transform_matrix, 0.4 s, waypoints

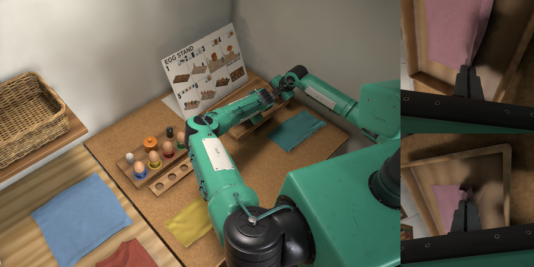R 777 -245 47, 38 17 -91, -84 -35 -42, 2. L 700 -53 41, 37 18 -91, -84 -35 -41, 2. Base. Camera -76 412 1070, 58 -21 -79, -33 -94 1
right matrix: 0.390 -0.837 0.383 0.777 -0.921 -0.350 0.174 -0.245 -0.012 -0.420 -0.907 0.047; gripper: 0.002
left matrix: 0.388 -0.844 0.371 0.700 -0.921 -0.346 0.178 -0.053 -0.022 -0.411 -0.911 0.041; gripper: 0.002
base: 0.000 0.000 0.000

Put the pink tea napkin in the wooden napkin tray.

right matrix: 0.390 -0.838 0.382 0.769 -0.921 -0.349 0.174 -0.249 -0.012 -0.419 -0.908 0.034; gripper: 0.006
left matrix: 0.389 -0.848 0.360 0.693 -0.921 -0.348 0.176 -0.058 -0.024 -0.400 -0.916 0.029; gripper: 0.000
